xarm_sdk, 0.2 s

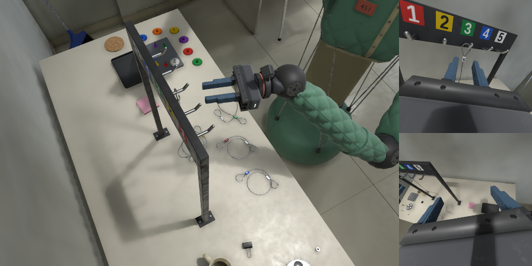R 457 -686 682, 78 -22 -58, -26 -97 2, 110. L 785 -349 524, 59 -81 3, -81 -59 0, 32. Camera 1186 -154 1170, -40 -22 -89, -45 89 -3
right.set_servo_cartesian([456.9, -685.6, 682.3, 178.0, -54.4, -13.4])
right.set_gripper_position(850)
left.set_servo_cartesian([785.4, -348.7, 523.5, 5.0, -88.4, 121.0])
left.set_gripper_position(247)

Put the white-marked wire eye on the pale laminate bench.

right.set_servo_cartesian([456.8, -685.8, 682.2, 178.0, -54.5, -13.4])
left.set_servo_cartesian([789.4, -354.6, 521.2, 4.2, -88.4, 121.9])
